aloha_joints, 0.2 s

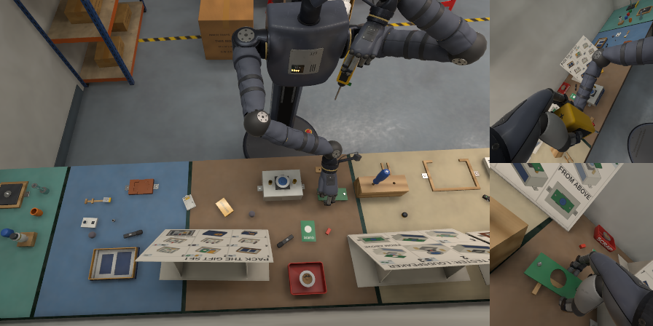R joints 85 -1 -113 81 48 -69 99, 560 85 821, 1 -3 -100, 100 -2 1, 49, tips 15 14 124, 24 78 125, 6 78 125, -10 41 59, -21 40 53. L joints 121 43 -50 129 115 -101 69, 277 101 1264, -2 -4 -100, -87 50 -1, 36, tips 15 -20 124, 24 -70 125, 7 -71 125, -10 -43 56, -22 -42 51. Torso joints 676. Base. Camera 934 -242 1961, -43 -1 -91, 4 100 -3
[2.106, 0.745, -0.868, 2.250, 2.004, -1.761, 1.203, 0.37, 0.015, -0.020, 0.124, 0.024, -0.070, 0.125, 0.007, -0.071, 0.125, -0.010, -0.043, 0.056, -0.022, -0.042, 0.051, 1.483, -0.018, -1.978, 1.408, 0.831, -1.211, 1.736, 0.51, 0.015, 0.014, 0.124, 0.024, 0.078, 0.125, 0.006, 0.078, 0.125, -0.010, 0.041, 0.059, -0.021, 0.040, 0.053, 0.676, 0.000, 0.000, 0.000]

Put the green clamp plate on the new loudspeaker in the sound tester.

[2.108, 0.743, -0.867, 2.248, 2.006, -1.762, 1.204, 0.22, 0.018, -0.056, 0.112, 0.022, -0.052, 0.120, 0.006, -0.052, 0.117, -0.010, -0.043, 0.055, -0.022, -0.042, 0.051, 1.516, -0.004, -1.948, 1.441, 0.857, -1.241, 1.719, 0.36, 0.016, 0.028, 0.122, 0.023, 0.071, 0.124, 0.006, 0.071, 0.123, -0.010, 0.042, 0.057, -0.021, 0.041, 0.052, 0.677, 0.000, 0.000, 0.000]
